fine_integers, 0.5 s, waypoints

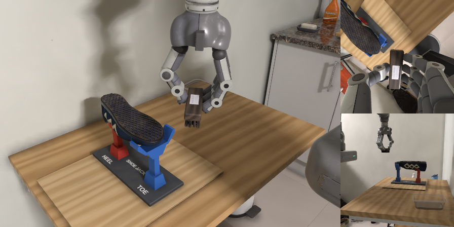R 383 226 308, 4 -2 -100, -68 -73 -2, 28, tips 0 -30 175, 30 22 178, 0 21 178, -30 21 178. Base. Camera -43 613 588, 70 -52 -49, -60 -80 -1
38270,22569,30833,-29227,11495,-730,2798,0,-2997,17541,3034,2199,17757,0,2131,17773,-3034,2075,17762,0,0,0

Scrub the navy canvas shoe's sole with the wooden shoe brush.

42932,11449,30105,-30125,8081,-2599,1335,0,-644,16736,3034,874,17252,0,707,17246,-3034,815,17336,14,0,-3
